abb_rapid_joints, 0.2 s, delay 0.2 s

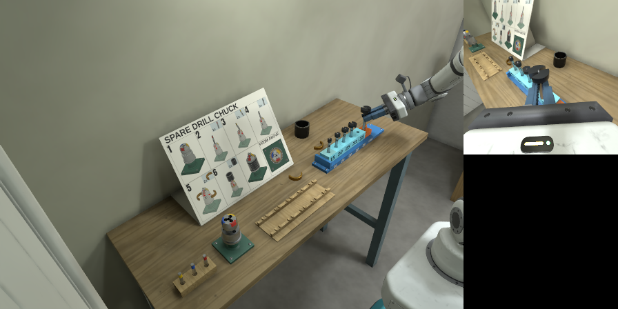R joints 48 24 112 68 74 -135, 516 -213 1032, 61 65 -44, 73 -68 1, 9. Torso joints 456. Base. Camera 2 753 1690, 65 -45 -61, -63 -77 -9
MoveAbsJ [48.2,24.3,112.4,67.8,74.4,-135.1], vmax, fine, tool0;
g_MoveTo 8.9;
Set_torso [455.7];
Set_base [0.0,0.0,0.0];

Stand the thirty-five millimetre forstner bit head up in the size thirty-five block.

MoveAbsJ [48.1,27.3,114.2,77.0,72.1,-139.6], vmax, fine, tool0;
g_MoveTo 0.0;
